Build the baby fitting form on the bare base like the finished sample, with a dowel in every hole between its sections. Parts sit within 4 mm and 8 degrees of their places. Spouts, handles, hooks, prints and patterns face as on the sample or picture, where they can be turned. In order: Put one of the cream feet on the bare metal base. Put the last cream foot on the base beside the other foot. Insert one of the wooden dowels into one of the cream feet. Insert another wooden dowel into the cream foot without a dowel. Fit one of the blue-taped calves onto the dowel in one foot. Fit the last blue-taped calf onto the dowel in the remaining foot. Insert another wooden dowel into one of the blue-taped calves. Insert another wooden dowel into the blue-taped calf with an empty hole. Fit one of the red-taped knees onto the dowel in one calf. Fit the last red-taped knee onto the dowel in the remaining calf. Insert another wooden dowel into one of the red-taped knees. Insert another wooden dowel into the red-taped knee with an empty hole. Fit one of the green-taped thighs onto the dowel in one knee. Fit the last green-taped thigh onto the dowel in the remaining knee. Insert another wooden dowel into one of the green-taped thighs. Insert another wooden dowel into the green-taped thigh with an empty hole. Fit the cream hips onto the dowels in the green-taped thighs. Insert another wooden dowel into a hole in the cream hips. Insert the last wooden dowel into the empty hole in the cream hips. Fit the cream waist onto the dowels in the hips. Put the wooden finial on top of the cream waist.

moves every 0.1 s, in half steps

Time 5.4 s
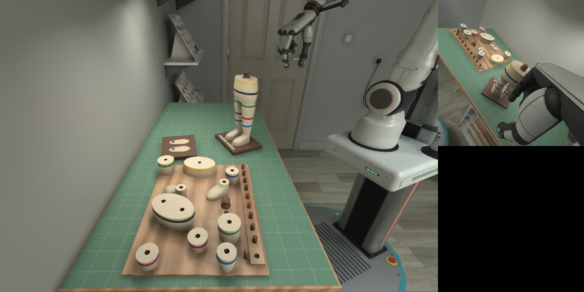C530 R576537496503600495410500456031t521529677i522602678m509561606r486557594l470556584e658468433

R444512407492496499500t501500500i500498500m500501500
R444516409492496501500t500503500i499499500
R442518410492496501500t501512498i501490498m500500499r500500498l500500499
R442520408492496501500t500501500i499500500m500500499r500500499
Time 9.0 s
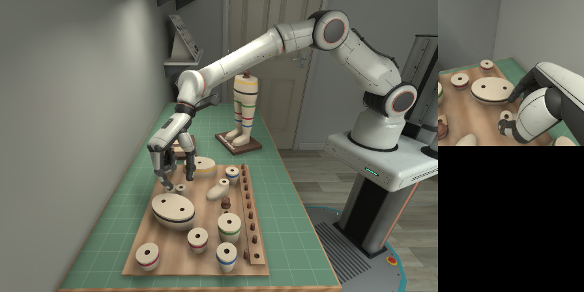C530 R470602387520594472422498438026t521533677i522599678m509562606r486557594l469556585e576505438

R500544504
R502530502
R502514502
R502504500500500502500
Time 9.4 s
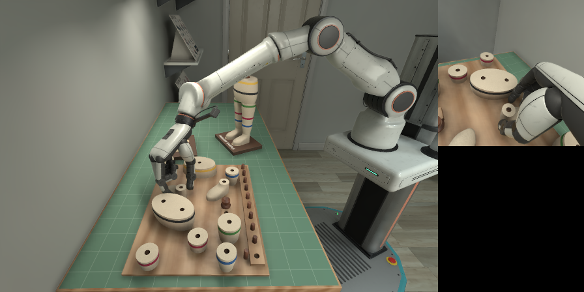C530 R470610387520594472422498438026t521533677i522599678m509562606r486557594l469556585e574508438

R502498500
hold
hold
hold
R502496500
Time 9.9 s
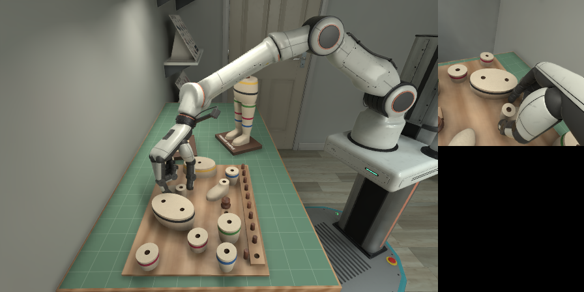C530 R470610387519594472422497438026t521533677i522599678m509562606r486557594l469556585e574508438

R504496500
hold
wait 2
Rt500506500i499496500
hold
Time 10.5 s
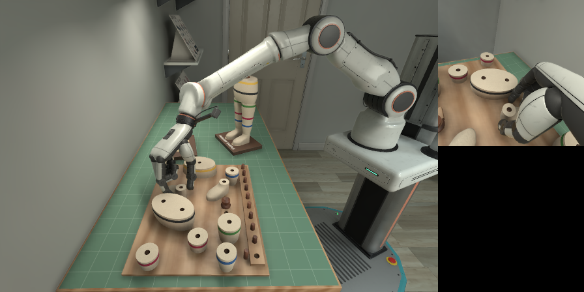C530 R470610387519594472422497438025t521534677i522599678m509562606r486557594l469556585e574508438

Rt500506500i499495500
Rt500504500i500495500
Rt500504500i500495500
Rt500504500i500494500
